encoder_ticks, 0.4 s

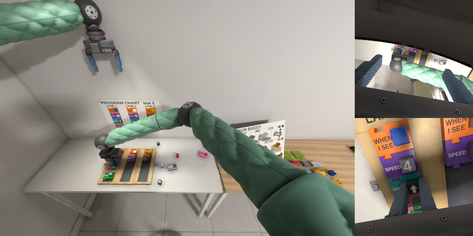R joints 80 -16 -112 77 -97 69 -84, 571 412 38, 0 1 -100, 0 -100 -1, 19. L joints 121 55 -104 100 109 -98 45, 756 351 575, 0 0 -100, 0 -100 0, 110. Torso joints 749. Camera 151 9 759, 77 0 -63, 0 -100 1
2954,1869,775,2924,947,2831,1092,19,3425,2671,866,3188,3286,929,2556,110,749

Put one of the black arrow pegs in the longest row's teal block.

2954,1869,776,2923,948,2832,1091,54,3425,2672,866,3188,3286,929,2556,110,749
